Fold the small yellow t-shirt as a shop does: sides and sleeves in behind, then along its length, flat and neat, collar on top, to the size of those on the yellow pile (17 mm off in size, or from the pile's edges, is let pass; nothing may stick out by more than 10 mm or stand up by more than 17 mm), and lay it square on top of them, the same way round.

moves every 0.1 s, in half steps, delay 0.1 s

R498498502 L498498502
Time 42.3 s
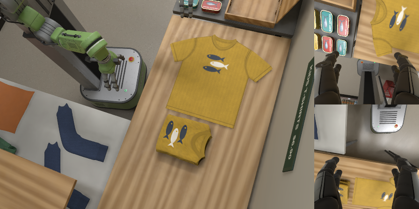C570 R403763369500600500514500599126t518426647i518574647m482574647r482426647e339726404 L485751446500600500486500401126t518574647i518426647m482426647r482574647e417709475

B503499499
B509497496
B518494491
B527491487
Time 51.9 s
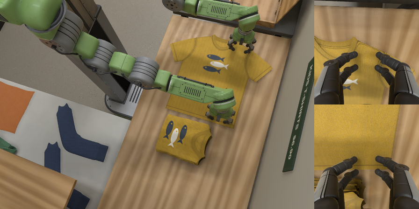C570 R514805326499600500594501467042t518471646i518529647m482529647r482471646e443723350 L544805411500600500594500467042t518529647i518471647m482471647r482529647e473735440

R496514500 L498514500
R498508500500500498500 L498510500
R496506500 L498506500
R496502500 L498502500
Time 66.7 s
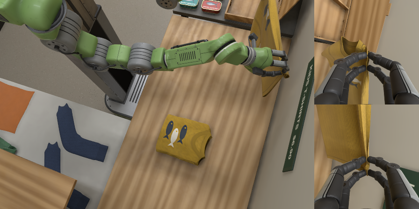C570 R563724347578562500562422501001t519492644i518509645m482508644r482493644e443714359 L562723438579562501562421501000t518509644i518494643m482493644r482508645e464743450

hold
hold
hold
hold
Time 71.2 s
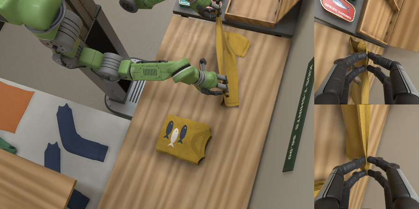C570 R515768346560580501580440501001t519492644i518509645m482508644r482493644e404738364 L514768438560580501580440501000t518509644i518493643m482493644r482508644e416759463

R468526501500500506500 L468528501
R468526501 L468528501498500504500
R470526501500500504500 L468526501498500504500
R470528499498500506500 L468524501500500504500
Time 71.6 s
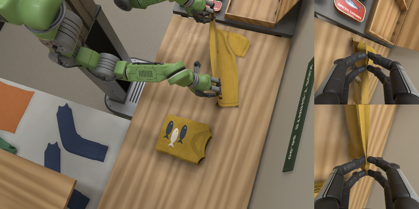C570 R507775347557582501582443500001t519492644i518509645m482508644r482493644e399739365 L506775437557582501582443501000t518509644i518493643m482493644r482508644e409759466

R468526499 L468526501500500506500
R468526501500500504500 L468528501
R468526501500500504500 L468528499500500504500
R468528499500500504500 L468526501500500504500
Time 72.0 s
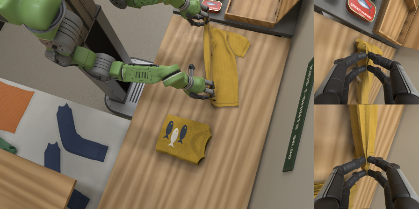C570 R502780346555584500584445501001t519492644i518509645m482508644r482493644e394741367 L500780437554584501584446501000t518509644i518493643m482493644r482508644e403758470

R468528499500500504500 L470526501500500504500
R470526501500500504500 L470528501500500504500
R470526501500500504500 L468528499498500504500
R470526501500500504500 L468526501498500504500
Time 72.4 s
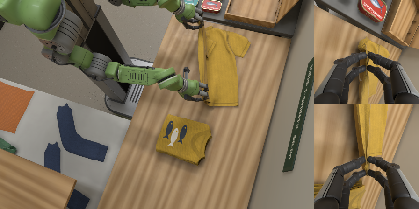C570 R495786346552585500585448501001t519492644i518509645m482508644r482493644e389742368 L494786437552585501585448501000t518509644i518493643m482493644r482508644e398756474

R468528501500500504500 L470526501500500504500
R468528501500500504500 L468526501500500504500
R468528501500500504500 L468528501500500504500
R470526499498500504500 L468528501500500504500
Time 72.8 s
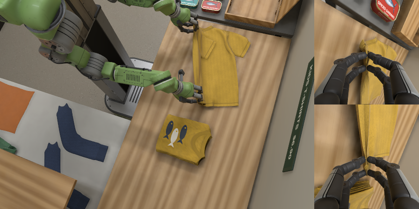C570 R489793346550587501587450501001t519492644i518509645m482508644r482493644e384743369 L488792437549587501587451501000t518509644i518493643m482493644r482508644e393754478

R470526499 L468526499
R470526501500500504500 L470526499500500504500
R468526501 L470526501
R468526499500500504500 L468526501498500504500
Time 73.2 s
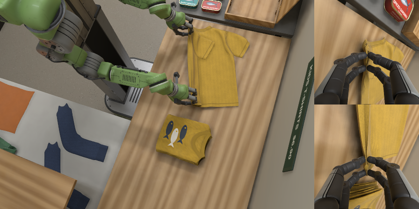C570 R482799346547588500588453501001t519491645i518509645m482508644r482493644e379743371 L481798437547588501588453501000t518509644i518493643m482493644r482508644e391753483

R468526499500500506500 L468528501498500506500
R466526501500500506500 L468526501500500506500
R466522501500500504500 L466522499500500504500
R468518499500500504500 L466518499500500504500
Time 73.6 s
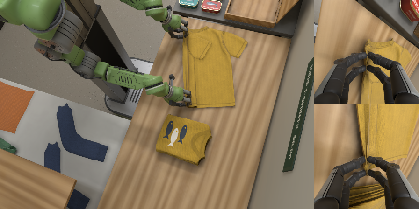C570 R475804346544590501590456501001t519491645i518509645m482508644r482493644e375743373 L474804437544590501590456501000t518509644i518493643m482493644r482508644e389751488

R470512499 L470512501i500533477
R476508501498500502500 L476508501500500502500
R482506501 L482504501
R490502500500500502500 L490502500500500502500
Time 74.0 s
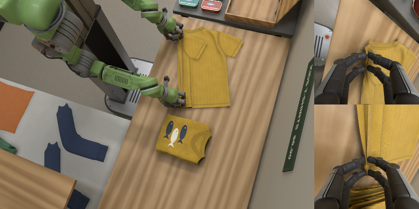C570 R469807346543590500590457501001t519491645i518509645m482508644r482493644e371743375 L468807437543591501590457501000t518509644i518493643m482493644r482508644e389749493

hold
R500500500
hold
hold
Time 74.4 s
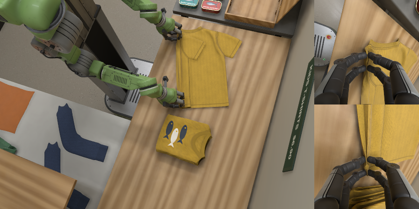C570 R469807346542591500591458501001t519491645i518509645m482508644r482493644e371743375 L467807437542591501591458501000t518509644i518493643m482493644r482508644e389749493

hold
R500500500
L500500498
hold
hold
R500500500 L500500500
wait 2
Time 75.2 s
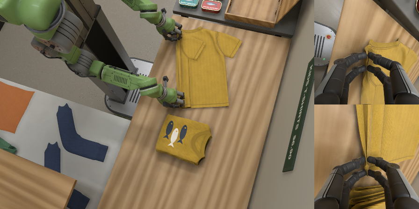C570 R469807346542591500591458501001t519491645i518509645m482508644r482493644e371743375 L468807437542591501591458501000t518509644i518493643m482493644r482508644e390749493

L498500500
Rt500522488i500468480m500470481r500529482 Lt500478488i500530481m500531480r500468479
R498500500t500518490i500472484m500474485r500525485 L498498500t500480489i500527483m500529482r500470481
R496498500t500517491i500475486m500476487r500523487 L496498500t500485493i500520489m500522488r500477487
R496498500t500509497i500486494m500487495r500512495 L496498500500500502500t500490496i500515494m500516493r500483492
R496496500500500502500t500497501i500502500m500502501r500497501 L496498500t500491497i500513495m500514494r500485493
